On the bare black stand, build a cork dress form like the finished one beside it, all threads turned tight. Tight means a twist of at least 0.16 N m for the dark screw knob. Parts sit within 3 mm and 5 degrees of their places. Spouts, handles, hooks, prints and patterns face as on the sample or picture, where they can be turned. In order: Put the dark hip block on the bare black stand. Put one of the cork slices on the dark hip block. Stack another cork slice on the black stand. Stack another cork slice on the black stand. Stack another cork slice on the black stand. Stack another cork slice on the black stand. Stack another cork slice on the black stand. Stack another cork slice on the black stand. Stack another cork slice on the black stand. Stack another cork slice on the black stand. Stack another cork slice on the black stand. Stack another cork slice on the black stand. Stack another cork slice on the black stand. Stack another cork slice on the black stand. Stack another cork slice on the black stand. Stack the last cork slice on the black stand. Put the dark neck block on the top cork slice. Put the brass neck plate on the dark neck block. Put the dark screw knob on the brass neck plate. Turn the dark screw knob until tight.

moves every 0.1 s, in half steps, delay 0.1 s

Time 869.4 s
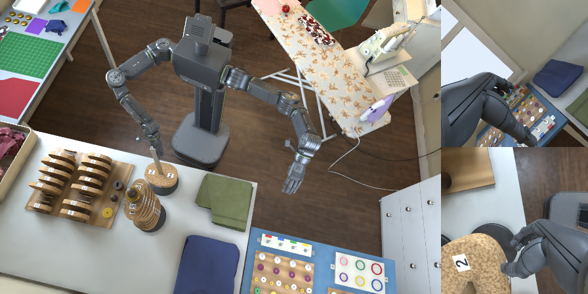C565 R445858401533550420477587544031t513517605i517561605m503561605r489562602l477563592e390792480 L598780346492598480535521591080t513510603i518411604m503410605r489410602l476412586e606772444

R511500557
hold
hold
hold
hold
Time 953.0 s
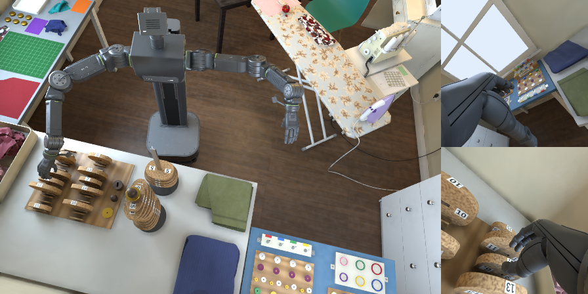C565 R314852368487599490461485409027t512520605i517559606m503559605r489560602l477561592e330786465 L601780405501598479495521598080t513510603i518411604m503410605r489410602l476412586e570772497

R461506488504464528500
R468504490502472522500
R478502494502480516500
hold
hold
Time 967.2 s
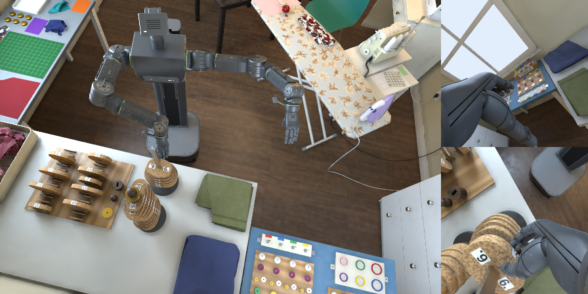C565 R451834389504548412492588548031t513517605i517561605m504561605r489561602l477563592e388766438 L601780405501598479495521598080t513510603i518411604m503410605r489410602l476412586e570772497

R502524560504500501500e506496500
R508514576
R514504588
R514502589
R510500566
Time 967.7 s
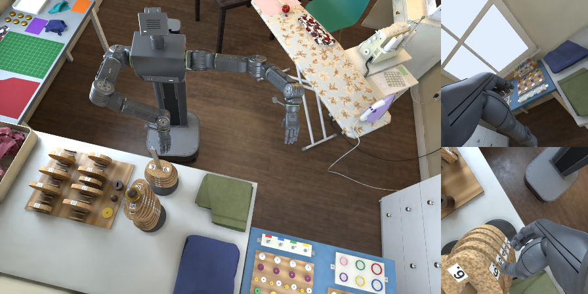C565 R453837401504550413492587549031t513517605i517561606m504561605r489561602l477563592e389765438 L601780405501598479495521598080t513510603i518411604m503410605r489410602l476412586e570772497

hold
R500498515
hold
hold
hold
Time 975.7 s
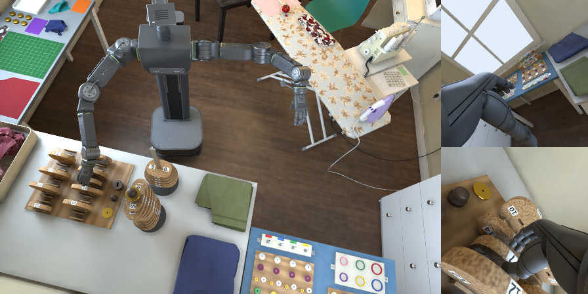C565 R356867367476597508480503402027t513519604i517559606m504559605r489559602l477562592e362793456 L614780429502598479489521597080t513510603i518411604m503410605r489410602l476412586e577771520

R497526503
R497514503
hold
R497502503
hold
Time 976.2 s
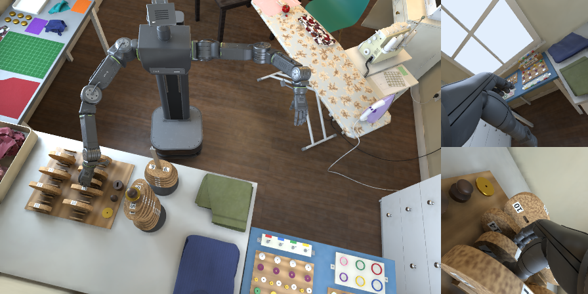C565 R355872367476597508480503402027t513519604i517559606m504558605r489559602l477562592e363797456 L614780430502598479489521597080t513510603i518411604m503410605r489410602l476412586e577771520

R499500502t500502500i500496500m500497500r500497500l500498500
Rt500504500i500494500m500495500r500495500l500496500
Rt500504500i500494500m500495500r500495500l500495500
Rt500504500i500494500m500495500r500495500l500495500
Rt500503499i500497499m500499499r500493500l500494500
Rt501511497i500494498m500498499l500494500
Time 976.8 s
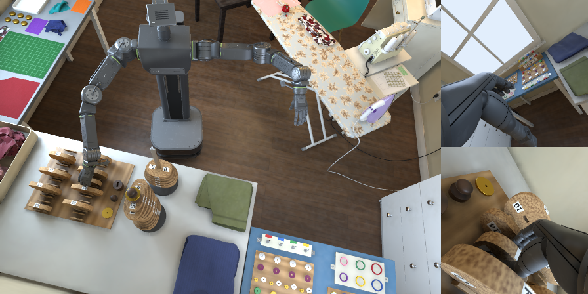C565 R355872367476597508480503402020t513522605i518554606m504554606r489554602l477556592e363797456 L614780430502598479489521597080t513510603i518411604m503410605r489410602l476412586e577771520

Rt502520494i500492497m500497498r501498499
Rt502522493i500490497m500496499r501496499
Rt502522493i499489497m500495499l500498500
Ri499488496m500495498r500496499
Rm500494498r500495498
hold
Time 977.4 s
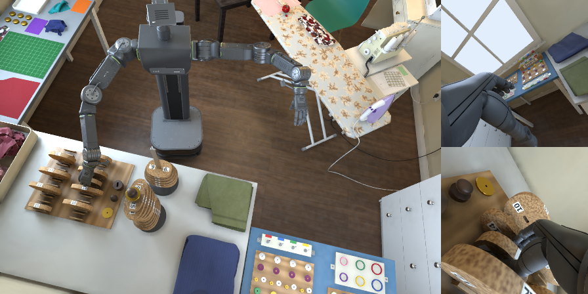C565 R355872367476597508480503402017t513523604i517553606m504553605r489552603l477549592e363797456 L614780430502598479489521597080t513510603i518411604m503410605r489410602l476412586e577771520

hold
hold
hold
R499500504
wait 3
R499494504
R499488504
R499474504
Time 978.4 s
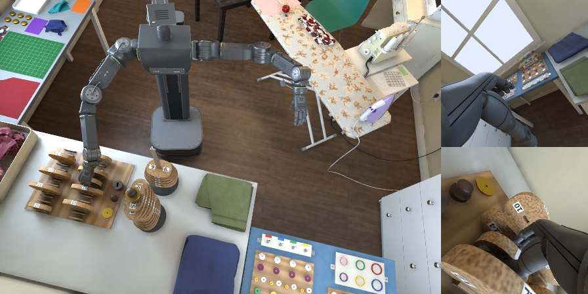C565 R356872367476597508480503402017t513523605i517552606m503553605r489552603l477549592e363797456 L614780430502598479489521597080t513510603i518411604m503410605r489410602l476412586e577771520

R499458504499502498500
R503442503500506494500
R506428500499512488500
R512418499497522480500
R518412497495528472500
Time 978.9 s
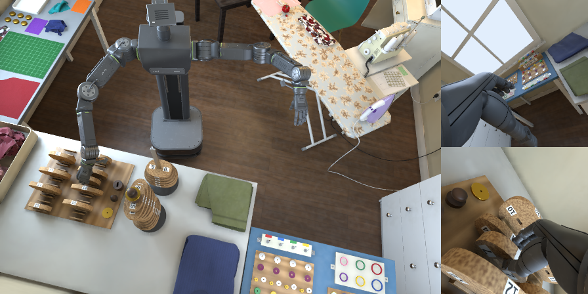C565 R356864367478597508478503403017t513523605i517552605m503552605r489551602l477549592e360792457 L614780430502598479489521597080t513510603i518411604m503410605r489410602l476412586e577771520

R520408497495532468500
R522406496494534464500t500521492i500489496m500496498
R522406496494536464500
R524406496494536464500
R524406496494538464500
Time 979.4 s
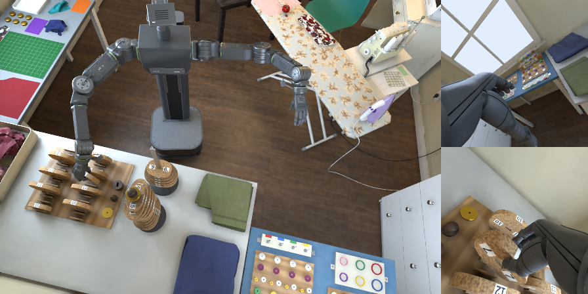C565 R361846366501600507458507409017t514523604i518553606m503553605r489551602l477549592e357784458 L614780430502598479489521597080t513510603i518411604m503410605r489410602l476412586e577771520

R524406498494538462500
R525408499494538462500t499520493i499488496
R528412505492536463500
R535418515492536463500e485462514
R542426526492536463500
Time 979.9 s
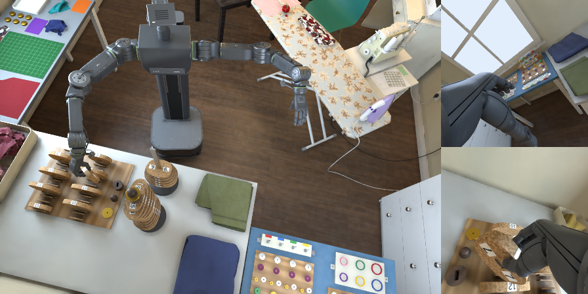C565 R367828365527596499439516422017t514524604i517553606m503553605r489551602l477549592e356777460 L614780429502598479489521597080t513510603i518411604m503410605r489410602l476412586e577771520

R547434537494536464500
R553440543494536464500
R557444549494536462500
R557444551494536462500
R560446552494536462500t498520493
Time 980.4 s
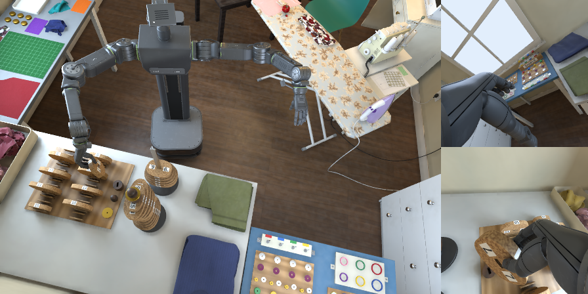C565 R377814371548586485427529438017t514524604i517553606m503553605r489551602l477549592e350770466 L614780430502598479489521597080t513510603i518411604m503410605r489410602l476412586e577772520

R560446552494536462500
R560446552494536462500
R560446552494536462500
R560446552494536462500
R562446552494536462500e489482520
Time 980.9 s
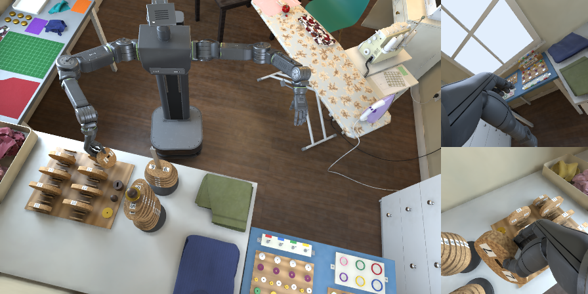C565 R391802381563569465423548458017t513524604i517553606m503553605r489551602l477549592e343767473 L614780430502598479489521597080t513510603i518411604m503410605r489410602l476412586e577772520

R562448552494536462500e492482517
R562446552494536462500e497478513
R562448552494536462500
R562448552494536462500
R563448549494536462500
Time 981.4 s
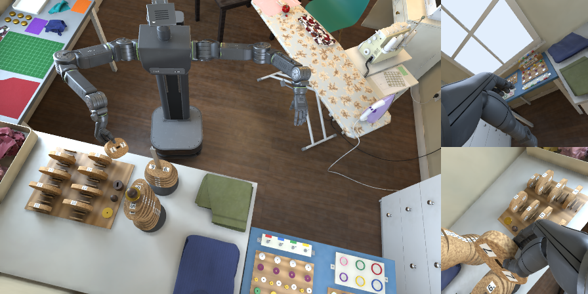C565 R403792389567552447428564473017t513524604i517553606m503553605r489551602l477549592e342763476 L614780430502598479489521597080t513510603i518411604m503410605r489410602l476412586e577772520

R565450547494536462500
R567452542494536462500
R571456539494536462500
R574460534494536464500
R574462529494536462500e544464478
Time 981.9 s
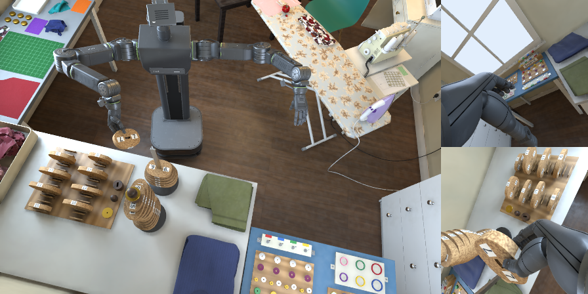C565 R416782397562533429442580486017t513524604i517553606m503553605r489551602l477549592e344759476 L614780430502598479489521597080t513510603i518411604m503410605r489410602l476412586e577772520

R576464527494538462500e552456478
R578464526494538462500t497520493m501496499r501495498e559446482
R578464526492538463500e567438486
R578464526492536463500e572434491
R578464526492536463500e579432495
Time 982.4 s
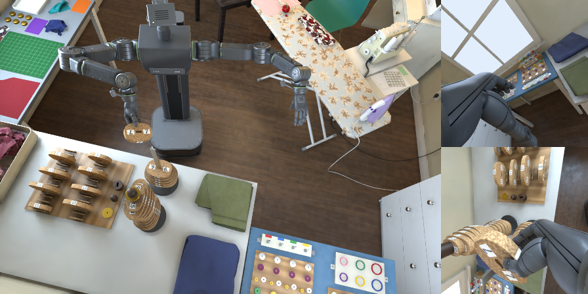C565 R431774402547516413461592495017t512524604i517553606m504553605r489552602l477549592e354750472 L614780430502598479489521597080t513510603i518411604m503410605r489410602l476412586e577772520

R577464525494536462500e585430502
R577464525494536462500e592432504
R577464525494536462500e596434511
R571466524494534464500e592444512
R564470522494530469500t499520493e587452516
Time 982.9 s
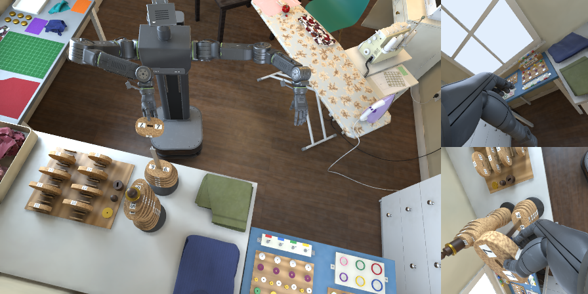C565 R447766406526502404485599498017t512524604i517553605m504553605r489552602l477549592e371736472 L614780430502598479489521597080t513510603i518411604m503410605r489410602l476412586e577772520

R548476516496522476500e571464516
R532482512496516485500e552472515
R515490508497508490500e532484510
hold
hold
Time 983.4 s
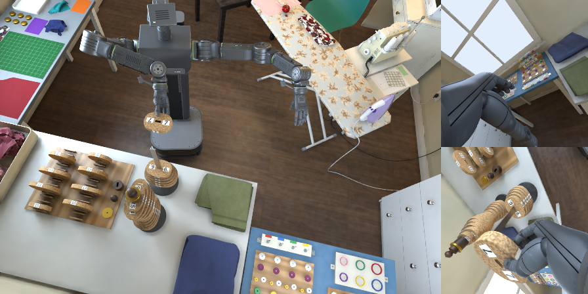C565 R457762409510496401500600496017t512524604i517553605m504553605r489552602l477549592e385728475 L614780430502598479489521597080t513510603i518411604m503410605r489410602l476412586e577772520

hold
R499498502500500500500t500520493
hold
hold
R493500489
R488500472501500502500
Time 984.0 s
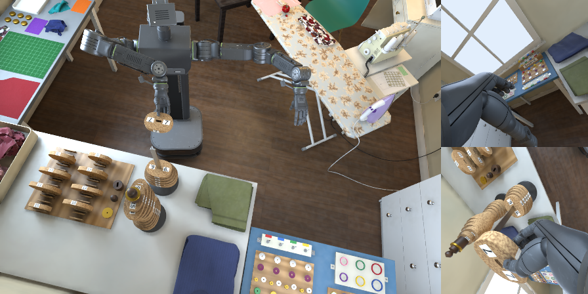C565 R457762409510496401500600496017t512524604i517553605m504553605r489552602l477549592e385728476 L614780430502598479489521597080t513510603i518411604m503410605r489410602l476412586e577772520

R483502445
R479506423501500504500 L496498501
R477506409499500504500
R477508407500500506500
R478506419
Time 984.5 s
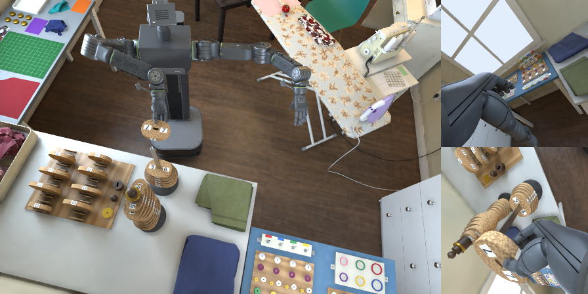C565 R454763396510497401498600497017t512524604i517553605m504553605r489552602l477549592e385733470 L614780429502598479489521597080t513510603i518411604m503410605r489410602l476412586e577772520

R481506437
R486508458e512514484
R491512475
R495514489
R497518497t501520493
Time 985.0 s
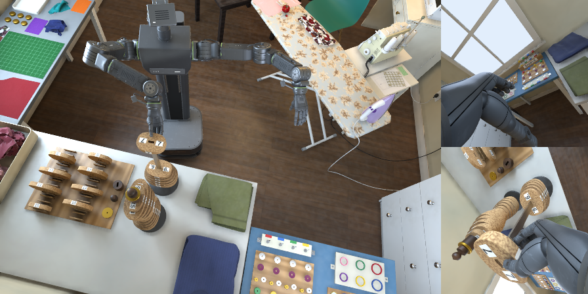C565 R451765384510497401497600497017t512524604i517553605m504553605r489552602l477549592e387736467 L614780429502598479489521597080t513510603i518411604m503410605r489410602l476412586e577772520

R496522501
R497528503
R497532503
R497536503
R497538503
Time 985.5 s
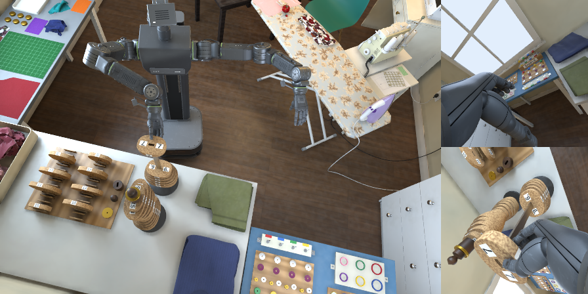C565 R451769384510497401497600496017t513523604i517553606m504553605r489552602l477549592e386738466 L614780429502598479489521597080t513510603i518411604m503410605r489410602l476412586e577772520

R499538502
R499530502
R499522502
R497512503
R497506503
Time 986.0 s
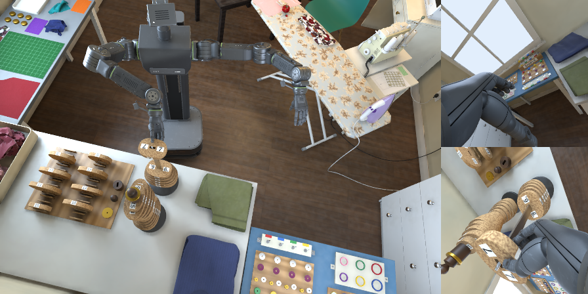C565 R451776384510497401497600496017t513523604i517553606m504553605r489552602l477549592e386740464 L614780429502598479489521597080t513510603i518411604m503410605r489410602l476412586e577772520

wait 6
R496498501
hold
hold
R497498503
hold
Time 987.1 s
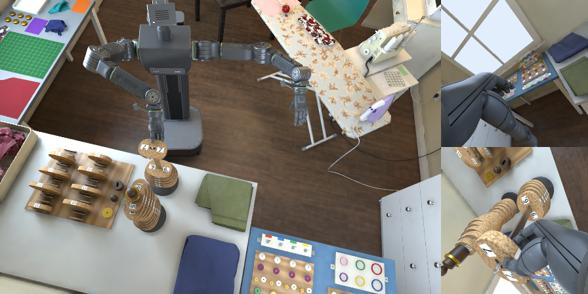C565 R451777384510497401497600496017t513523604i517553606m504553605r489552602l477549592e386740464 L614780429502598479489521597080t513510603i518411604m503410605r489410602l476412586e577772520

hold
R497508503
R497524503
R497552503e509516487
R497578503e511526480
R499606502e515538471
R499626502e517550464
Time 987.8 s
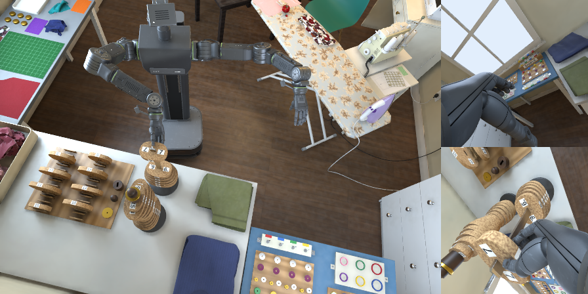C565 R451786384510497401497600496017t513523604i517553606m504553605r489552602l477549592e387742462 L614780429502598479489521597080t513510603i518411604m503410605r489410602l476412586e577772520

R499636502e520560459
R497638503e520568459
R497630503e521572461
R497618503e513578463
R497594503e502578468
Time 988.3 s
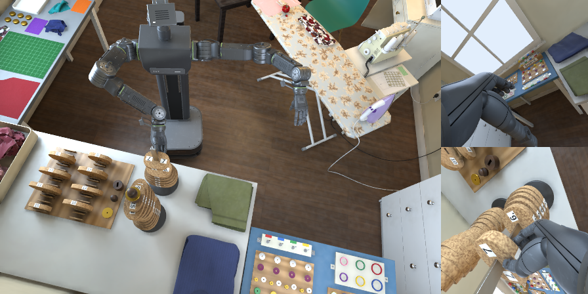C565 R451812384510497401497600496017t513523604i517553606m504553605r489552602l477549592e390753455 L614780429502598479489521597080t513510603i518411604m503410605r489410602l476412586e577772520

R497570503
R497542503
R497522503502500499500t499515496i500491498r501496498
R497508503511502501500t500505499i500497499m500499499r500499499
R497500503523502502500t500499500i500501500m500501500r500501500l500501500
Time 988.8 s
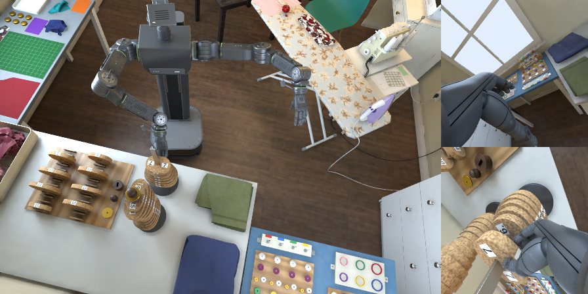C565 R451824384510497401497600497018t513523604i517553606m504553605r489552602l477549592e390764451 L614780429502598479489521597080t513510603i518411604m503410605r489410602l476412586e577772520

R498496501534502503500t500499500i500502500m500502500r500501500l500502500
R498494501540502503500t500499500i500502500m500502500r500502500l500503500
R499494502543502505500t500498500i500502500m500503500r500503500l500503500
R498494507542500503500t500495500i500506500m500506500r500507500l500507500
R499498511542500503500t500496500r500507500l500509500
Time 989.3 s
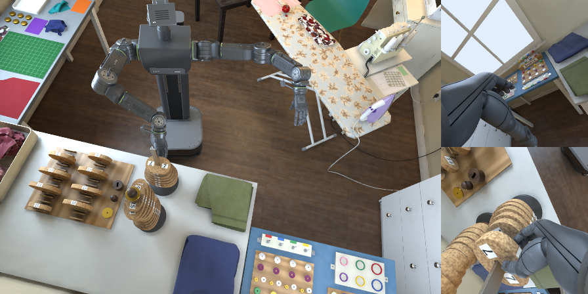C565 R451824384508521403494598521024t513520604i517557606m504556605r489555602l477553592e390762451 L614780429502598479489521597080t513510603i518411604m503410605r489410602l476412586e577772520

R497504513540500502500t500498500l500509500
R496510518534502503500
R496516524525500501500m499501500
R496524530517500502500e504504499
R495530543511500501500
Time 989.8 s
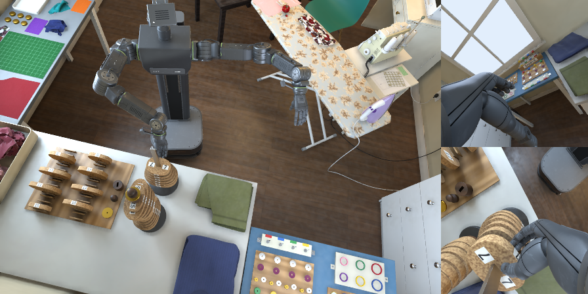C565 R451827387507544410492590543032t513517604i518561606m504561605r489561602l477563592e391763451 L614780429502598479489521597080t513510603i518411604m503410605r489410602l476412586e577772520

R500524562
R508514583
R516504595
R516500597
R511500572
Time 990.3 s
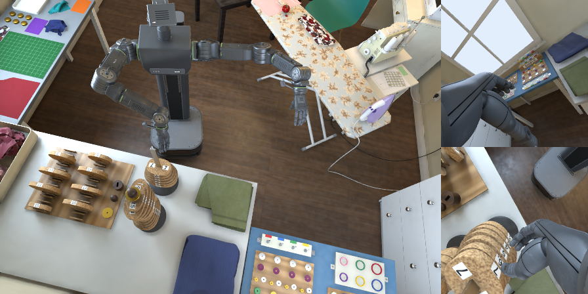C565 R452831401507547412492588546032t513517604i518561606m503562605r489561602l477563592e390761452 L614780429502598479489521597080t513510603i518411604m503410605r489410602l476412586e577772520

R505500542
hold
hold
hold
hold
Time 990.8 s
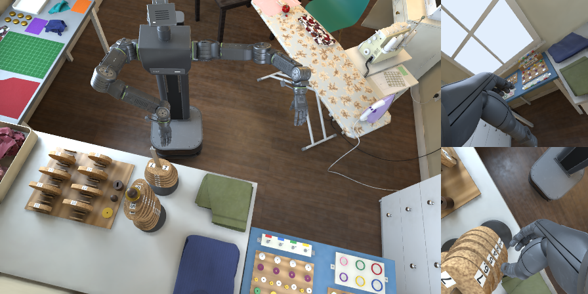C565 R454831408507547412492588546032t513517604i518561606m503562605r489561602l477563592e390759453 L614780429502598479489521597080t513510603i518411604m503410605r489410602l476412586e577772520

B496501499
B484502498
B468504496
B455507494
B449508493
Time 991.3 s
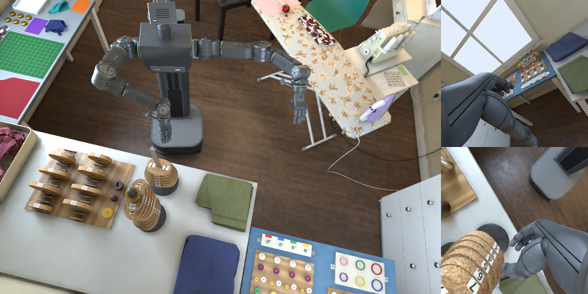C565 R453832415506548412492588547032t513517604i518561606m503562605r489561602l477563592e390758459 L614781435502598480490520597080t513510603i518411604m503410605r489410602l476412586e578772526

B450508493
B457506494
B472504496
B489502499
hold
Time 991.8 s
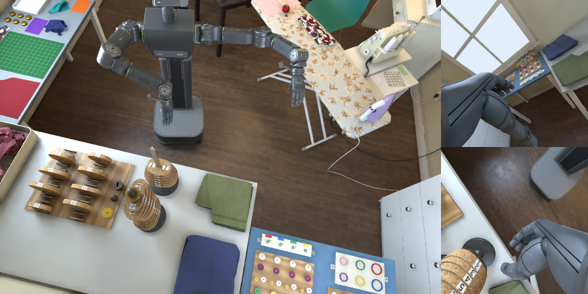C565 R453830439504546412493588546032t513517604i518561606m503562605r489561602l477563592e390759484 L613779457502598478492522597080t513510603i518411604m503410605r489410602l476412586e579771546

hold
hold
hold
hold
hold
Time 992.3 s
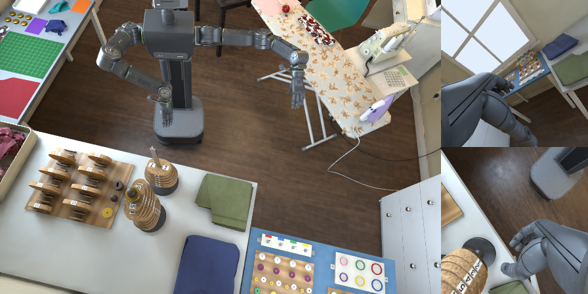C565 R453831437505547412493588547032t513517604i518561606m503562605r489561602l477563592e390759484 L614780454502598479492521597080t513510603i518411604m503410605r489410602l476412586e579772546

hold
hold
hold
hold
hold
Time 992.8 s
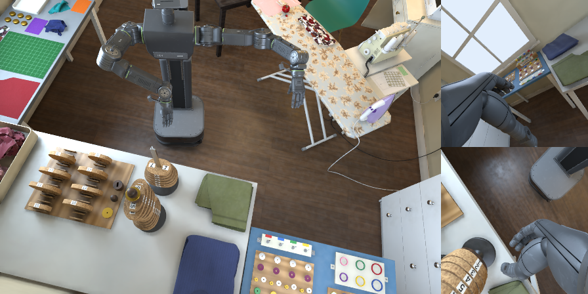C565 R453831437505547412493588547032t513517604i518561606m503562605r489561602l477563592e390759484 L614780454502598479492521597080t513510603i518411604m503410605r489410602l476412586e579772546

hold
Rt500501500i500498500m500499500l500501500
R494500500501496502500t500503500i500497500r500498500l500498500
R487502497501492504500t500510498i500493498m500497499
R476504494503482510500t500503500i500498500m500499500
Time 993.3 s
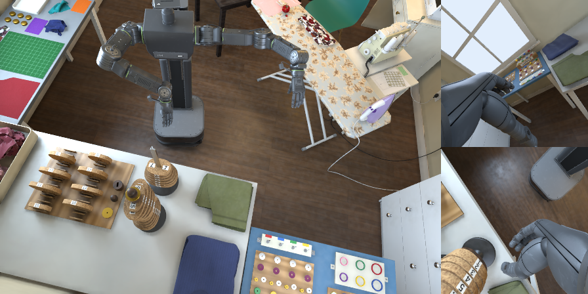C565 R452831437505547412492588547028t513519604i517559606m503561605r489560602l477562592e390759484 L614780454502598479492521597080t513510603i518411604m503410605r489410602l476412586e579772546

R464508491504474514500t500498500i500502500m500499500
R453510486503466518500
R443512482504460522500
R438514479504456524500
R438514479505454526500
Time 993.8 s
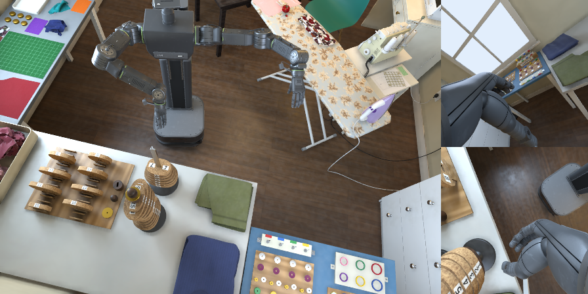C565 R444833434519551416470585544027t513519604i518559605m503559605r489560602l477561592e383760485 L614780454502598479492521597080t513510603i518411604m503410605r489410602l476412586e579772546

R438514479505454526500
R438512479505454526500
R438512478507454525500
R438512478507454525500
R440514477507454525500e463518508
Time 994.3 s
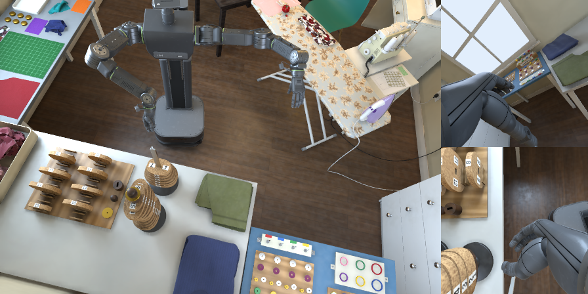C565 R434836430534558426446576535028t513519604i518559605m503559605r489560602l477561592e376761487 L614780455501598479492521597080t513510603i518411604m503410605r489410602l476412586e579772546

R440514479505454526500e459522509
R440514479505454526500
R440514477505454526500e463526508
R440514477505454526500e463530508
R440514477505454526500
